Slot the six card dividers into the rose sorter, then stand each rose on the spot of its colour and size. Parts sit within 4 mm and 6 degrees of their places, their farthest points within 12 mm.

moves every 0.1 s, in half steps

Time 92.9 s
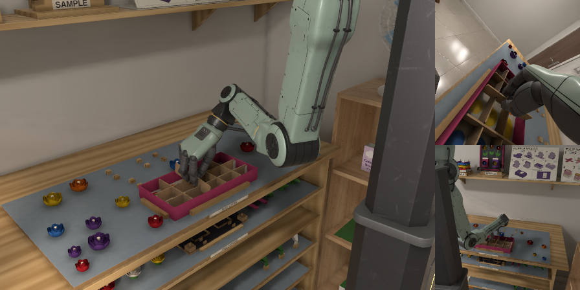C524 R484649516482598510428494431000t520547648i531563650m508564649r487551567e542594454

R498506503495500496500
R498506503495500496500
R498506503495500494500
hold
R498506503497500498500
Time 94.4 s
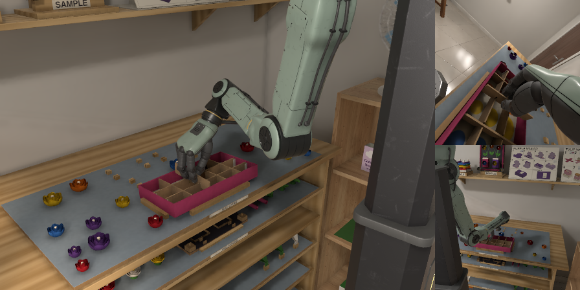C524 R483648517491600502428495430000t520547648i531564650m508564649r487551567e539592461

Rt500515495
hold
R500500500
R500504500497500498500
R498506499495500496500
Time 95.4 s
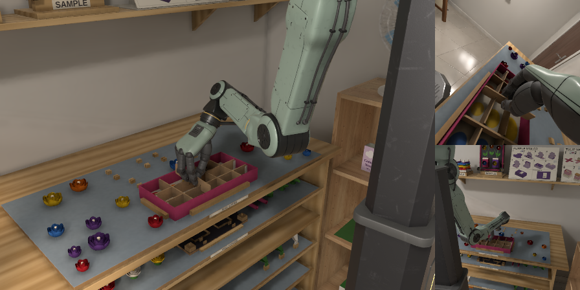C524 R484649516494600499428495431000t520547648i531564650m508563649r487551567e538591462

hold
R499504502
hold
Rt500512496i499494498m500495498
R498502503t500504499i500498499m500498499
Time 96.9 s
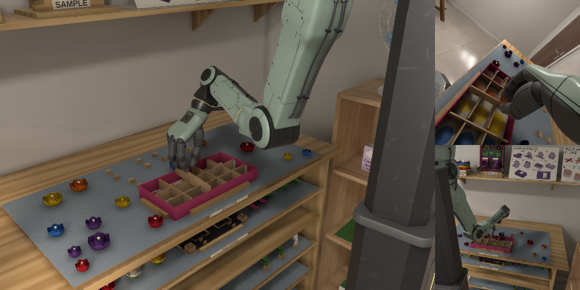C524 R478640523499600500426499433013t520540649i531572650m508571649r487548577e534589468

R498494519500500497500r500500504
R503500510
hold
hold
hold
R501500498t500503500i500497500m500498500
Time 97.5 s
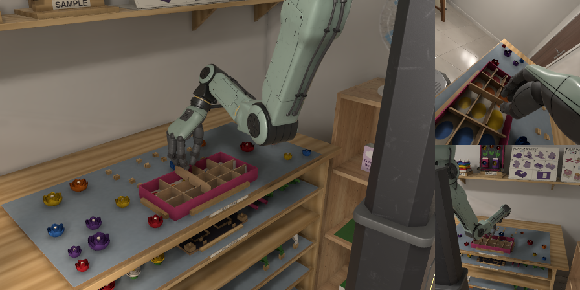C524 R479640525500600500426500432012t519540649i531572650m508572649r487548580e533588471

R502498497t500505500i500495500m500496500
R502500497t500505500i500495500
R501502498t500505500i500495500m500496500
R500506500t500504500i500495500m500496501
R500508500t500504500i500495500m500496501
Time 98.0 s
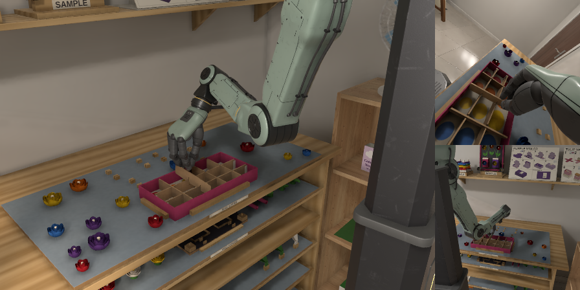C524 R479641524500600500426500432000t520548649i531564650m508566650r487548580e533588470

R500510500t500504500m500495500
R500510500t500503499i499498499m500498499
R498510499t501508497i499496498m500496498r500501497
R498512499t501507498i499496499m500498499r500500496
R500512500t500504499i500498500m500499500
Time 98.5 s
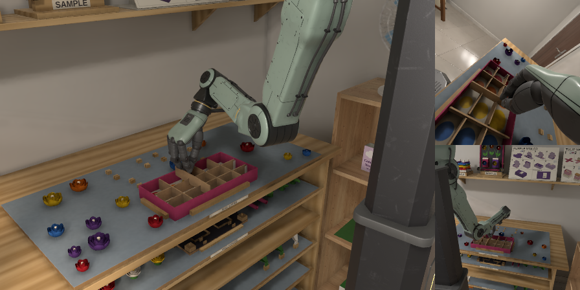C524 R479644524500600500426500432000t520550648i531562650m508563649r487549576e533588470

R500512500r500500497
R500512500t500503499r500501497
R500512500r500501498
R500512500
R500510500r500500501
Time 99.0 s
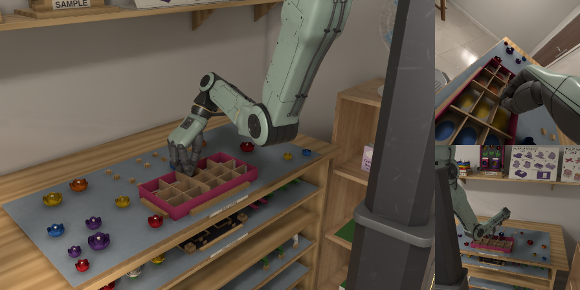C524 R479646524500600500426500432000t519550649i531561650m508563650r487549573e533588470

R500510500
R500512500
R500512500
R500512500
R500512500
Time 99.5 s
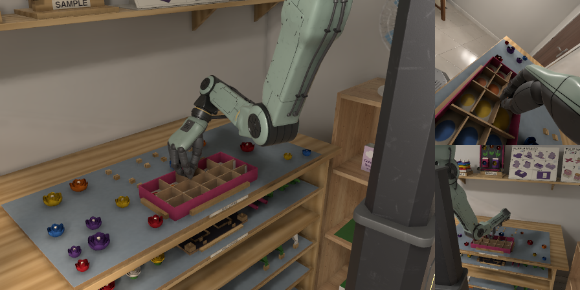C524 R479648524500600500426500432000t519550649i531560650m508563650r487549574e533588471

hold
hold
hold
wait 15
R500492500t500503499i500501500
R500474500t500498500i500505501m500503500r500500501
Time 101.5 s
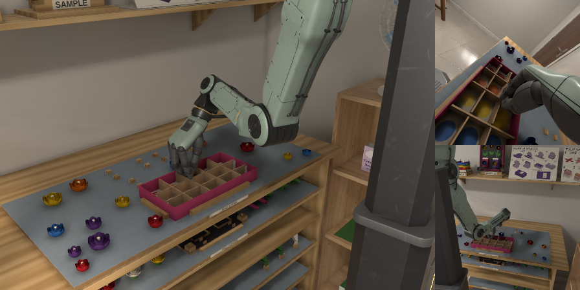C524 R479647524500600500426500432000t519550649i531562650m508563650r487549574e533588470

R499464502t500491500i501513501m500509500r500499504
R500468500t500487500i500509499m500512500r500499505
R500482500i500510499m500510500
R500494500
hold
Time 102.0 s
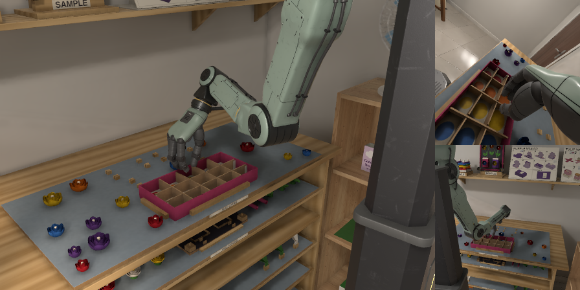C524 R479642524500600500426500432019t519537648i531575650m508575649r487548579e533588470

hold
hold
Rt500495501i499507502m499496497
Rt500480503i497523504m498483483
Rt500463502i494535502m499479463
Rt500458498i491538497m501483452
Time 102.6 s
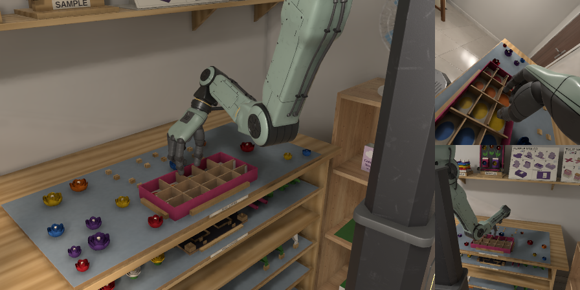C524 R479642524500600500426500432043t519517652i528599654m506558630r487548580e533588470

Rt500470496i493526495m501494461
Ri495513496m501500480
Rm500500492
hold
R498500496t500505501i499498500
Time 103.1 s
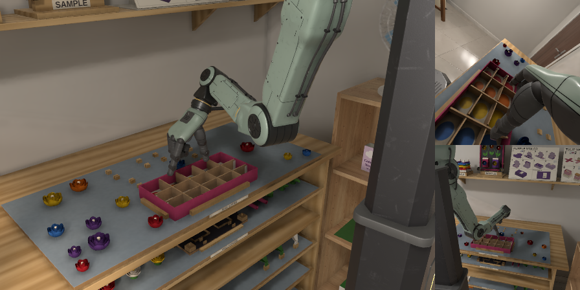C524 R479642524500600500426500432082t519487648i520625649m508552590r487548580e533588470

R489500482500502500500t500509501i499495501
R475500463t500512501i499492501
R462502444502502501500t500511500i500494500
R455504431502504501500t500511500i500495499
R450504420500504500500t500510500
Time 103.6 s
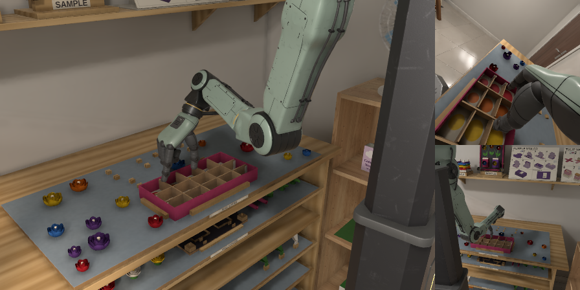C524 R471642513500600501425501434059t519503649i519610652m508552590r487548580e534591462

R449502416499504502500t500511500
R446502416499504502500t500511500i500497499
R444504415499504502500t500510500i500493500
R444504415499504502500t500509500i500491500
R445504413499504502500t500509500i500490500
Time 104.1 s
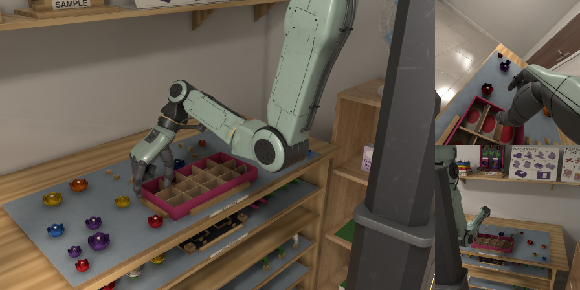C524 R456643489501600501422501437039t519519649i519603650m508552590r487548580e535594450

R446502416499504502500i500490500
R446504416499504502500t500501500i500490500
R444504415499504502500t500502500i500494500
R444504415499504502500i500494500
R444502415498504503500i500495499
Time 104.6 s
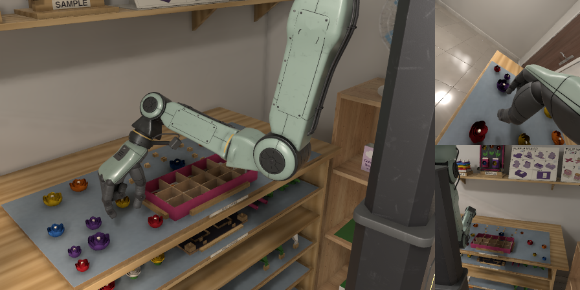C524 R441644466501600501420501440027t519525649i520590650m508552589r487548580e535594443

R445502413498504503500t501511498i501486498m500501497r500500498
R446504416499504502500t500502499i500496499m500501500r500500501
R448504420499504502500t500498500i500501500r500500501
R453504429499504502500i499505501r500500501
R459504441499504502500m500500501
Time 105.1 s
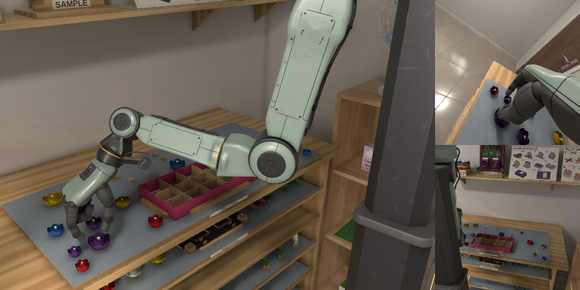C524 R427645444501600501418501443023t519527648i520585650m508553589r487548580e531594440

R471508455
R480512470
R489508484
hold
hold
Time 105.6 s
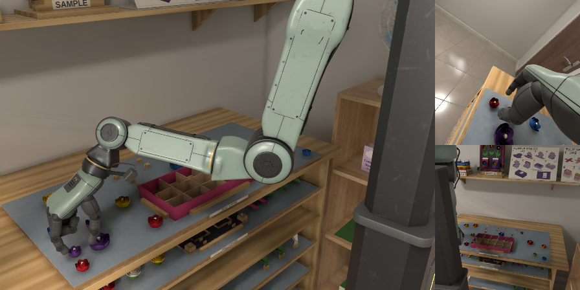C524 R422647436500600500417500444024t519526648i520586650m508553590r487548580e528594439

hold
R502516494
R505530486
R508538486
R506538489
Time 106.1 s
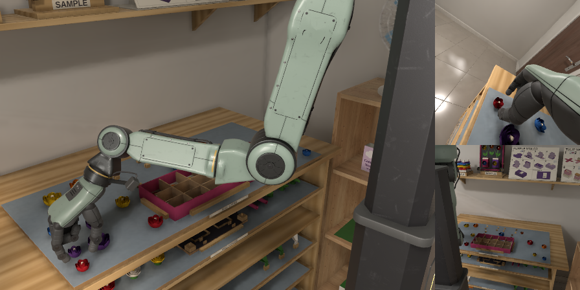C524 R423652434500600500417500444024t519526648i520586650m508553590r487548580e530594439

R505532494
R502524497
R501514498
hold
hold
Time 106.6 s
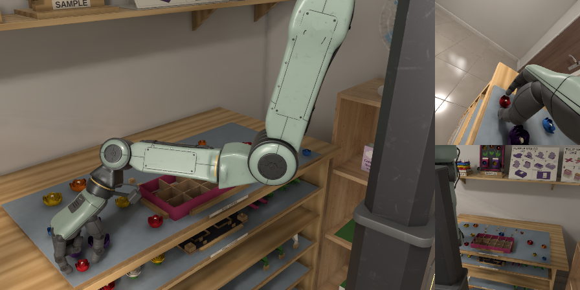C524 R424658433500600500417500444024t519526648i520586650m508553590r487548580e530594439

hold
R500498500
hold
R500498500
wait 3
Rt500504500i500496500
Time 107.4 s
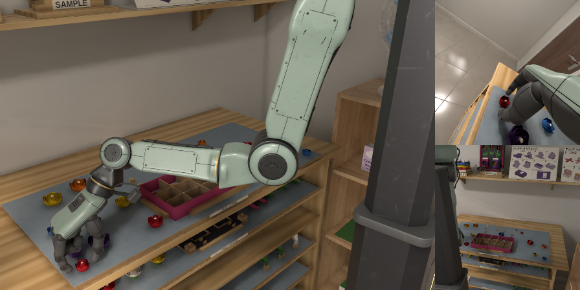C524 R424657433500600500417500444024t519526648i520586650m508553590r487548580e530594439

Rt500505500i500494500
Rt500505500
Rt500504500i501494500
Rt500503500i501494500
Rt500503500i501494500
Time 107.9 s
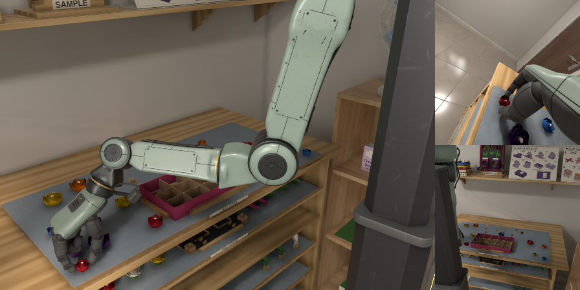C524 R424657433500600500417500444015t519532649i521579651m508553590r487548580e530594439

Rt500502500i500497499m500500499r500500499
Rt500504499i500496498m500500497r500500497
R502490501t501507499i501494499m500500496r500500496
R500472500m500500496
R504454505t501506499m500500496r500500497
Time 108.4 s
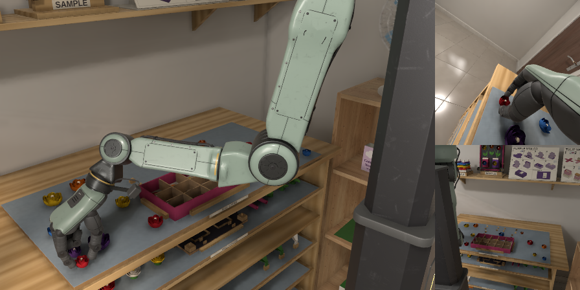C524 R424653433500600500417500444014t520532649i521578651m508553585r487548576e530594438

R510438510
R527442528i500494498m500500497r500501498
R547460553
R563480573500502500500
R569494578
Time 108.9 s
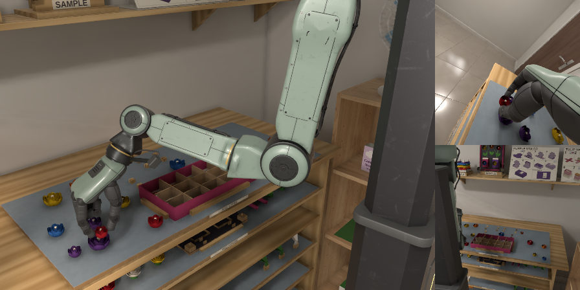C524 R435642446499600500417499445014t520532649i520577650m508553582r487549573e537595439

R570500576
R569502578
R569502578
R571502579
R571502579
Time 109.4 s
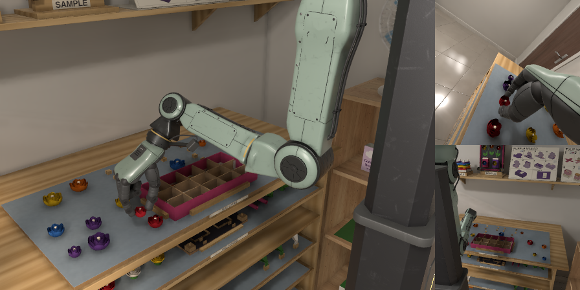C524 R454642467498600500417498445014t520532649i520577650m508553582r487549573e546596437

R571502579
R568502576
R563502573
R556506565
R547512553
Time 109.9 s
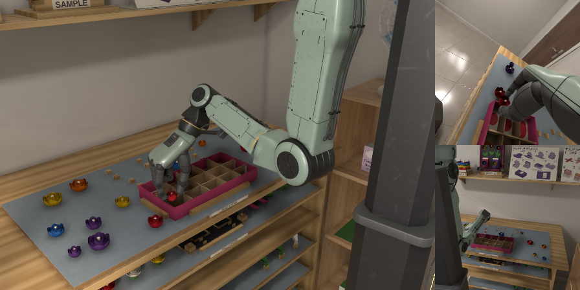C524 R471643486498600500417498445014t520532649i520577650m508553582r487549573e546596439

R534518538
R520524523
R508522509
R503512502
hold
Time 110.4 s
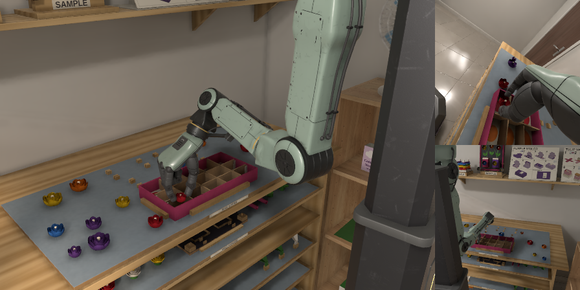C524 R475647490499600500417499445014t520532649i520577650m508553582r487549573e545596440

R500500500
hold
R497500500
R494498498
R494498498
hold
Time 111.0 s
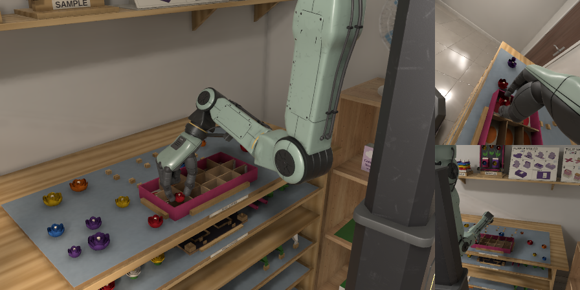C524 R474647490499600500417500445014t520532649i520577650m508553582r487549573e545596440

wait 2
Rt500495500i500501500r500500499
Rt499495501i499503501
Rt498494501
Rt498494501i500503501
Rt498494501i500503501
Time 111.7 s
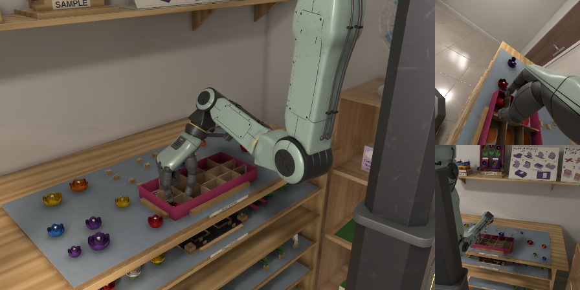C524 R474647490499600500417500445024t518524650i520581651m508553582r487549573e545596441

Rt499494500
Rt499494500i501503500
Rt499494500i501503500
Rt499494500
Rt499494500i501503501
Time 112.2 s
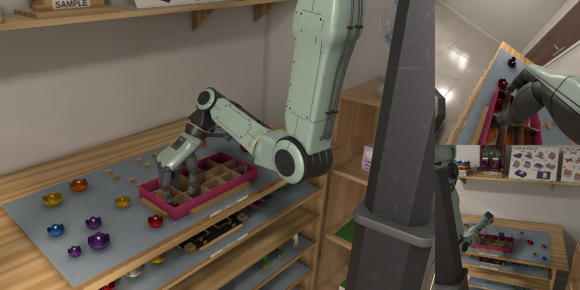C524 R474647490499600500417500445035t516515650i521585652m508553582r487549573e545596441

Rt499494500i501503501
Rt499494500i501503501
R499498502t504491498i499486497m500500508r500499507
R488486506i499481497
R478474513t503496499i500484498
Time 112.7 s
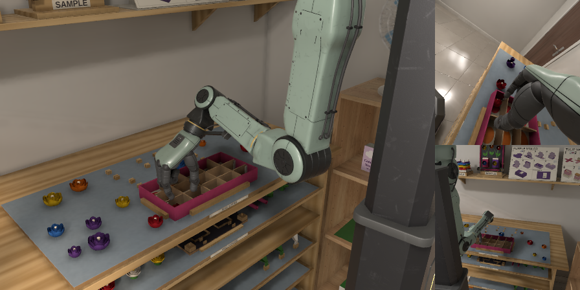C524 R473645491499600500417500445039t519504649i521573650m508553589r487548579e545595441

R472478517500510500500t501502500m500500502
R474490515500522500500t500507500i500497500
R482498511500530500500t500506500i500498500
R489498504500534500500t500506500
R492500504502536501500t500507500
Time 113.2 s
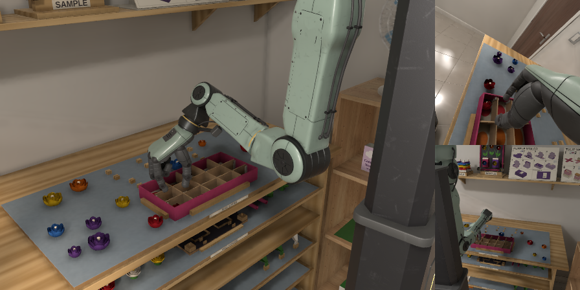C524 R467643494500600500406500467030t519512649i522568651m508552590r487548579e544595441

R492500504502536501500t500509500
R491500506500536500500t500509500
R491500506500534500500t500509500
R492502504502534501500t500508500
R492502504502536501500t500508500
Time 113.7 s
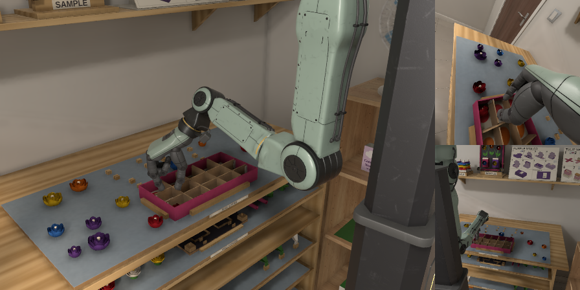C524 R465643496500600500400500500016t520525649i522568651m508552590r487548579e549596435

R492500504502536501500t500507500
R490502503500536500500t500507500
R490502503500536500500t500507500
R493504500502536501500t500507500
R498504496502536501500t500506500
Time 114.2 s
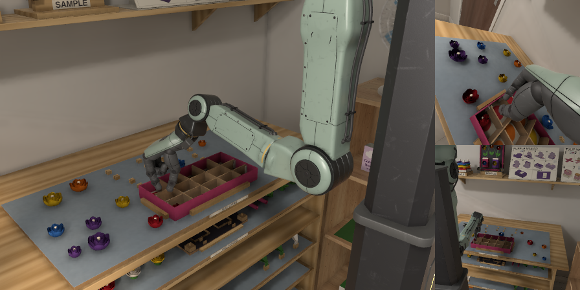C524 R462644496500600500406500534005t520536649i522568651m508552590r487548579e553596431

R503504492500534500500t500506500
R507502490500534500500t500506500
R506502492500536500500t500506500
R506504492500536500500t500503499i501497499
R506502492502536501500t499503500i500500499
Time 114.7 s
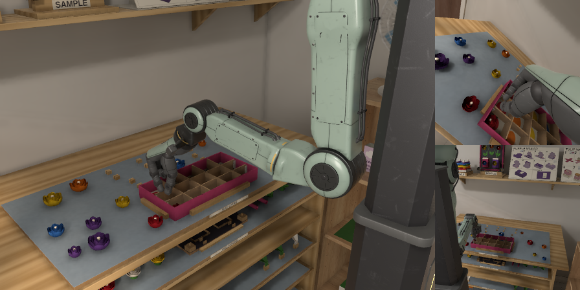C524 R464645494500600500423500564000t520543649i522566650m508552590r487548579e559595427

R509500492500536500500i500501500
R509502492500536500500
R506502492500536500500
R506502492500536500500
R505502494500536500500
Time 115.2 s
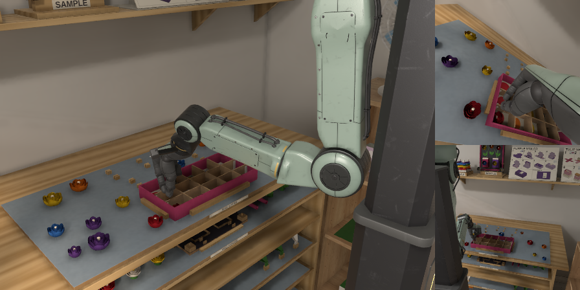C524 R466645492499600500449499586000t519545649i522568650m508552590r487548579e562595428

R506502495500536500500
R508500493500534500500
R508500493500534500500
R508502493498536499500
R506502492498536499500
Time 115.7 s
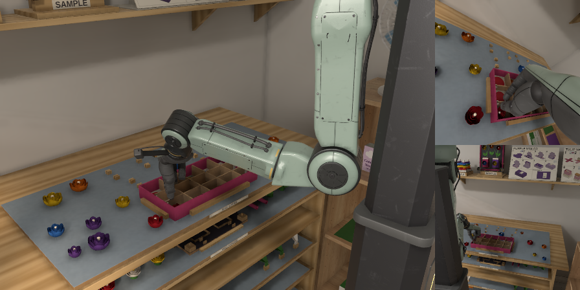C524 R468645490499600500481500598000t519545649i522568650m508552590r487548579e560595431

R506500492501536498500
R508500493501536498500
R508502493498536499500
R508502493498536499500
R508502493498534499500
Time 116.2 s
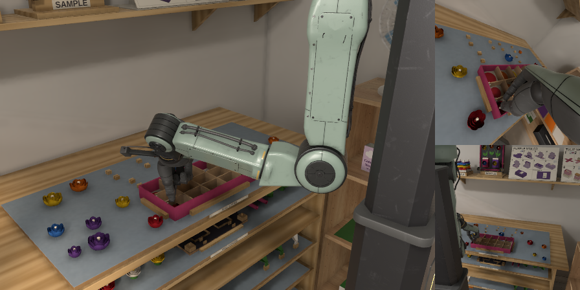C524 R471646488500600501516499599000t519545649i522568650m508552590r487548579e554596434

R506500495498534499500
R508500493498536499500
R506500492500534500500
R504502495500520500500
hold
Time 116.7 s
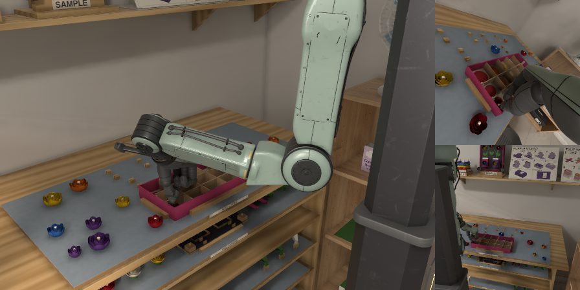C524 R472646487499600501541500591000t519545649i522568650m508552590r487548579e547596435

hold
hold
R500514500
R499526502
R500528500
R500522500t501498500
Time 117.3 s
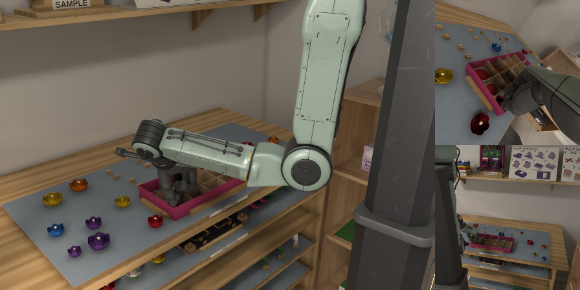C524 R472650487500600500541500591000t518548648i522568650m508552590r487548579e547596435

R498520499
R498518499t502495501
R501518498t502494501
R503516502
R505516504t501494501
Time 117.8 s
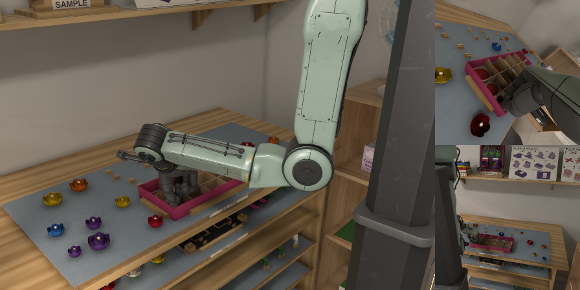C524 R473651488499600501541499591000t519545648i522566649m508552590r487548579e547596435

R505516504t501495501i499504501
R503514502t501497501
R503508502498500499500t501498501
R504504505t500501500i500496499m500500499
R505504506t500505499i501494499m500500496r500500497
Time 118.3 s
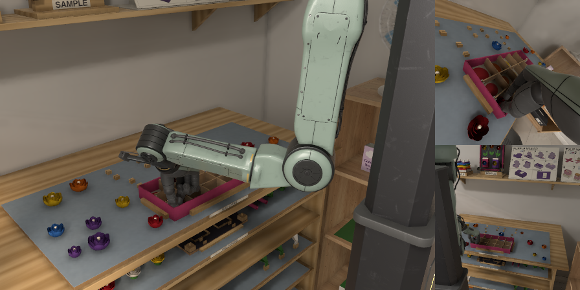C524 R474653489500600500541500591000t520543649i522569650m508552590r487548579e548596435

R507504508i501495498r500500496
R507504508m500500496
R507504508m500500496r500500497
R507504508i500498500m500500496r500500497
Rm500500496r500501497
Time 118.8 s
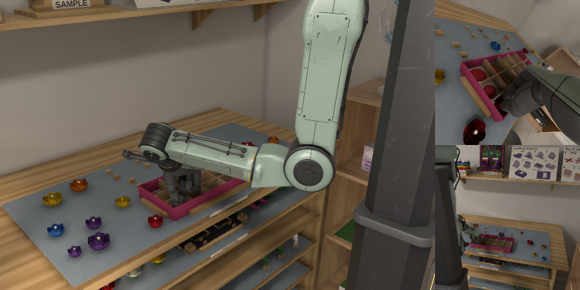C524 R475653491500600500541500591000t519545648i522565649m508553583r487548574e549596435

hold
R502498501
R502488501i500499499r500501499
R500474500t500501500
R501462498t500498501i499504501m500500504r500499507
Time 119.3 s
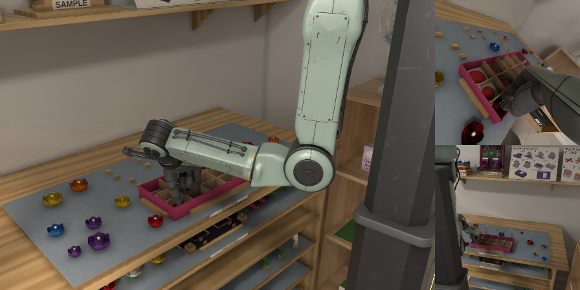C524 R475650491500600500541500591000t520547648i522564649m508553580r487550572e549596435

R512452494r500498508
R521452489r500499506
R525470487m500500503r500500502
R524490485
R514500491m500500503
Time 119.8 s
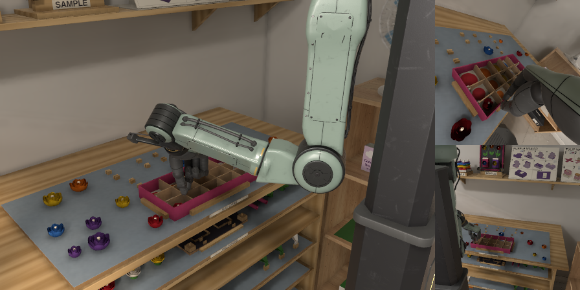C524 R480641488500600500541500591000t519545649i522568650m508552586r487548579e553596434

R504500498m500500503
Rm500500503
hold
R503500502t500498500i500502500
R518502513t500495500i499505500
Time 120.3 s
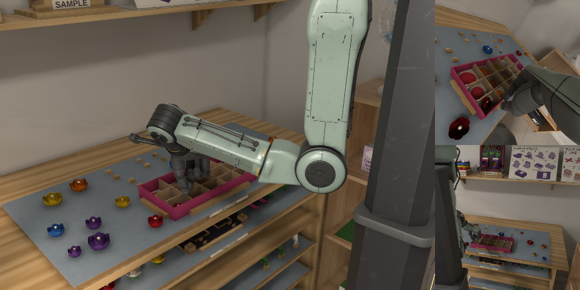C524 R481641488500600500541500591000t519544649i522568650m508552590r487548580e554596433

R533502530500502500500t500492500i499508500
R549502545500506500500t500490500i499510500
R560502553500506500500t500489500i499511500
R570502560502506501500t500489500i499511500
R575502567503506500500
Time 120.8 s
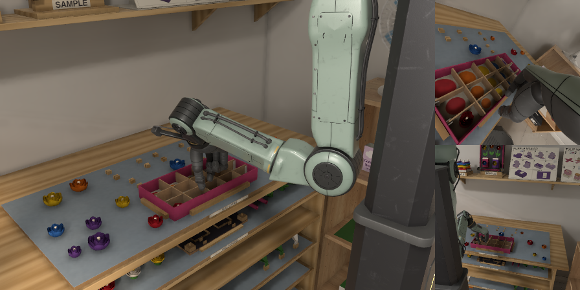C524 R495641501499600499544501590018t519530649i520583650m508553590r487548580e559595429

R575502567501506498500i499504500
R575504567501506498500
R576504568503506500500
R576502568503508500500
R576502568504508498500
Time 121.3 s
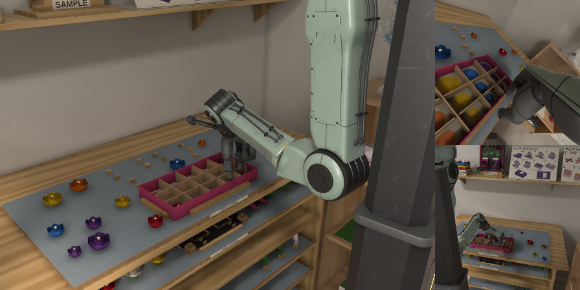C524 R516642519499600499550502587024t519526649i520586650m508553590r487548580e558595424

R575502570504506498500
R576504568501506498500
R576502568501508498500
R575502570504508498500
R575502570504506498500
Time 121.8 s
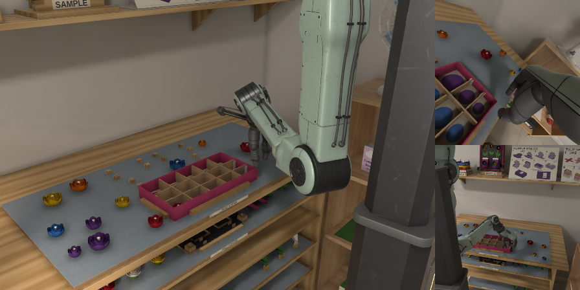C524 R537643538499600500555501583024t519526649i520586650m508553590r487548580e551596429

R576502568501506498500
R576502568501506498500
R575502570501508498500
R575502570501508498500
R577502571501506498500
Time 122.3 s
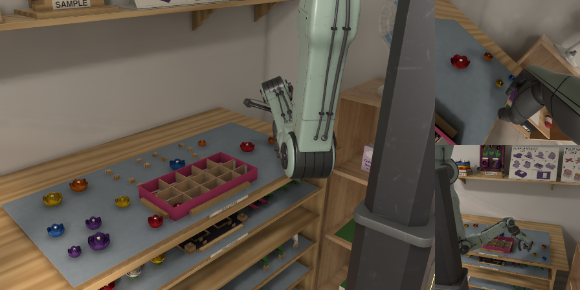C524 R558644557499600499560501580024t519526649i520586650m508553590r487548580e548595445

R575502570501506498500
R574502568501506498500
R572502564501506498500
R562502557501506498500
R551504549502506497500
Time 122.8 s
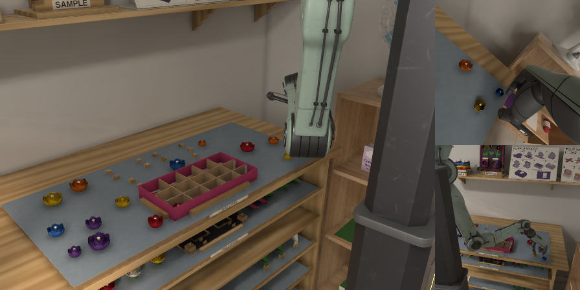C524 R577645574499600499564501577024t519526649i520586650m508553590r487548580e552592463

R538508536
R528510526503502500500
R515508514
hold
hold
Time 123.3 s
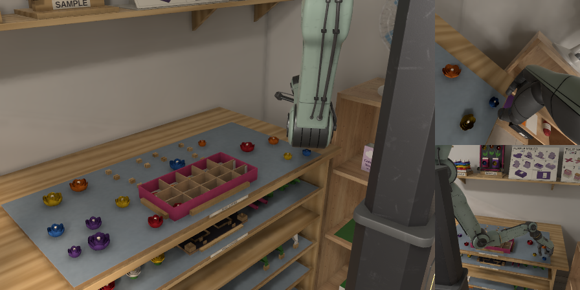C524 R584647580500600500566500575024t519526649i520586650m508553590r487548580e554590469

hold
hold
R495514506
R489528514
R489536514
